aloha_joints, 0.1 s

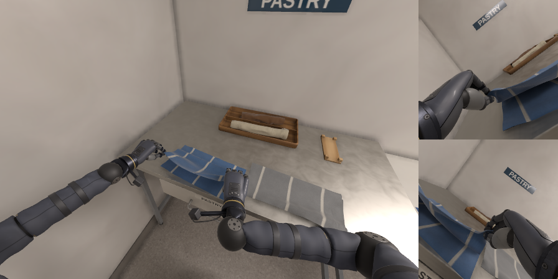R joints 50 20 -91 116 -30 -95 88, 502 13 952, 67 2 -75, 75 2 67, 0, tips 18 50 121, 21 64 124, 5 50 126, -12 54 121, -27 56 109. L joints 6 60 -21 103 37 -5 20, 589 316 950, 64 -25 -73, -68 25 -69, 0, tips 16 -42 124, 17 -51 125, 6 -45 63, -10 -43 56, -22 -42 51. Torso joints 729. Base. Head 11 40. Camera 133 17 1450, 75 15 -64, 20 -98 0
[0.109, 1.040, -0.373, 1.805, 0.653, -0.085, 0.355, 0.00, 0.016, -0.042, 0.124, 0.017, -0.051, 0.125, 0.006, -0.045, 0.063, -0.010, -0.043, 0.056, -0.022, -0.042, 0.051, 0.865, 0.343, -1.594, 2.029, -0.521, -1.658, 1.530, 0.00, 0.018, 0.050, 0.121, 0.021, 0.064, 0.124, 0.005, 0.050, 0.126, -0.012, 0.054, 0.121, -0.027, 0.056, 0.109, 0.729, 0.000, 0.000, 0.000, 0.200, 0.699]

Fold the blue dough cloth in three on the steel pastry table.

[0.225, 1.073, -0.432, 1.816, 0.696, -0.160, 0.374, 0.00, 0.019, -0.071, 0.109, 0.023, -0.022, 0.109, 0.006, -0.045, 0.063, -0.011, -0.043, 0.056, -0.021, -0.041, 0.051, 0.915, 0.350, -1.528, 2.042, -0.427, -1.649, 1.488, 0.00, 0.018, 0.069, 0.111, 0.021, 0.055, 0.122, 0.005, 0.041, 0.121, -0.012, 0.054, 0.122, -0.027, 0.056, 0.109, 0.729, 0.000, 0.000, 0.000, 0.198, 0.700]
